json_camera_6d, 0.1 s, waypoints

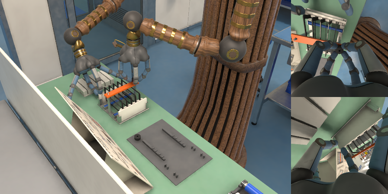R -225 -26 1437, 41 91 6, 48 -16 -86, 20, tips 0 -20 179, 146 0 157, 0 20 179, -146 0 157. L -50 -85 1404, 0 79 62, -13 -61 78, 24, tips 0 22 178, 22 0 177, 0 -21 177, -22 1 177. Base. Camera 928, 0 -79 -62
{"right": {"position": [-0.225, -0.026, 1.437], "rotation": [0.776, -0.385, 0.499, 0.478, -0.157, -0.864], "gripper": 0.020, "thumb": [0.000, -0.020, 0.179], "index": [0.146, 0.000, 0.157], "middle": [0.000, 0.020, 0.179], "ring": [-0.146, 0.000, 0.157]}, "left": {"position": [-0.050, -0.085, 1.404], "rotation": [-0.991, 0.085, -0.104, -0.134, -0.610, 0.781], "gripper": 0.024, "thumb": [0.000, 0.022, 0.178], "index": [0.022, 0.000, 0.177], "middle": [0.000, -0.021, 0.177], "ring": [-0.022, 0.001, 0.177]}, "base": [0.000, 0.000, 0.000]}

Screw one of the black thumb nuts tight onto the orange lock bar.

{"right": {"position": [-0.225, -0.023, 1.440], "rotation": [0.777, -0.391, 0.493, 0.478, -0.143, -0.867], "gripper": 0.006, "thumb": [0.000, -0.020, 0.179], "index": [0.146, 0.000, 0.158], "middle": [-0.002, 0.010, 0.175], "ring": [-0.146, 0.000, 0.157]}, "left": {"position": [-0.050, -0.086, 1.403], "rotation": [-0.802, -0.365, 0.474, 0.598, -0.496, 0.630], "gripper": 0.008, "thumb": [0.000, 0.018, 0.176], "index": [0.016, 0.001, 0.175], "middle": [0.001, -0.017, 0.175], "ring": [-0.016, 0.000, 0.175]}, "base": [0.000, 0.001, 0.000]}
